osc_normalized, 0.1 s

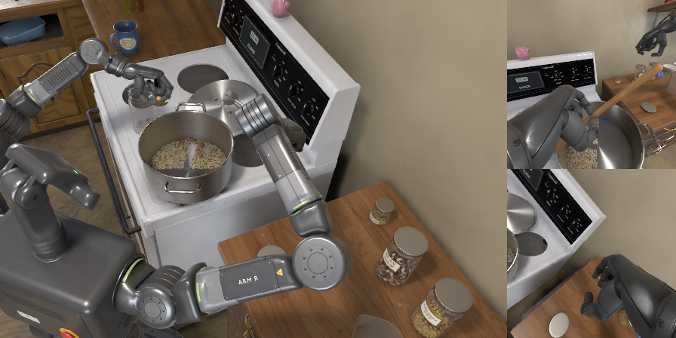R 425 -328 341, 0 0 -100, 91 -42 0, 17, tips 17 24 107, 17 70 108, 6 44 74, -10 40 66, -22 39 60. L 520 43 295, -30 -54 -79, -69 69 -21, 1, tips 18 -34 106, 19 -55 108, 6 -45 63, -10 -43 56, -22 -42 50. Camera -290 -473 1112, 63 18 -76, 34 -94 6

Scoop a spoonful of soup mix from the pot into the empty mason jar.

[0.000, 0.000, 0.000, 0.000, 0.000, 0.000, 0.65, 0.000, 0.000, 0.000, 0.000, 0.000, 0.000, 0.000, 0.000, 0.000, 0.000, 0.000, 0.000, 0.000, 0.000, 0.000, -0.072, -0.118, -0.030, 0.023, -0.005, -0.022, 1.00, 0.000, 0.000, 0.000, 0.000, 0.000, 0.000, 0.000, 0.000, 0.000, 0.000, 0.000, 0.000, 0.000, 0.000, 0.000]
